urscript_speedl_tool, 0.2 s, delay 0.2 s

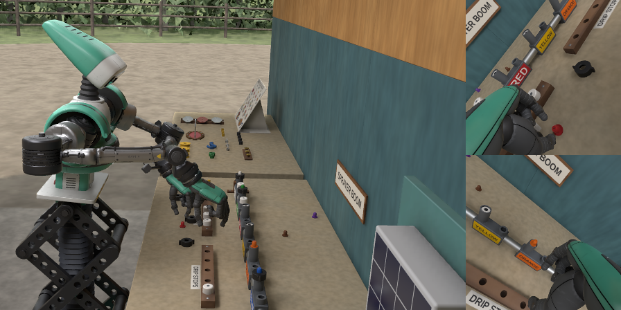R -32 606 1407, 0 100 1, 100 0 6, 29, tips 15 16 124, 15 77 125, 6 43 74, -10 40 66, -21 39 59. L -145 729 1765, 1 100 0, -91 0 42, 12, tips 15 -27 125, 15 -66 126, 6 -43 75, -10 -40 66, -21 -39 59. Base. Camera 1632, 1 28 96, 100 -4 0

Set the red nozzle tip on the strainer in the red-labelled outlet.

speedl(in_tool([0.000, 0.000, 0.000, 0.00, 0.00, 0.00]), a=5) # right
rq_move(177) # right
set_thumb([0.000, 0.000, 0.000]) # right
set_index([0.000, 0.000, 0.000]) # right
set_middle([0.000, 0.000, 0.000]) # right
set_ring([0.000, 0.000, 0.000]) # right
set_little([0.000, 0.000, 0.000]) # right
speedl(in_tool([-0.004, -0.011, 0.063, 0.00, 0.00, 0.00]), a=5) # left
rq_move(223) # left
set_thumb([0.000, 0.000, 0.000]) # left
set_index([0.000, 0.000, 0.000]) # left
set_middle([0.000, 0.000, 0.000]) # left
set_ring([0.000, 0.000, 0.000]) # left
set_little([0.000, 0.000, 0.000]) # left
set_base([0.000, 0.000, 0.00])
